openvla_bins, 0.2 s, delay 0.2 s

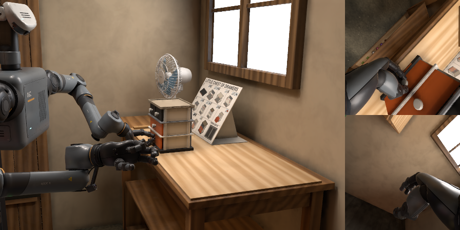R -78 122 963, 52 7 -85, 83 -25 49, 50, tips 17 14 124, 27 80 125, 6 80 125, -13 40 67. L -94 106 1684, 95 -4 31, 10 -90 -42, 5, tips 17 -34 123, 25 -63 125, 6 -48 121, -14 -42 57. Base. Camera 1262, 1 -98 -21

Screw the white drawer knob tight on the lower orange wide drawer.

128 128 128 128 128 128 133 128 128 128 128 128 128 128 128 128 128 128 128 128 128 128 128 128 128 20 128 131 128 128 125 128 128 129 128 128 128 128 128 128 128
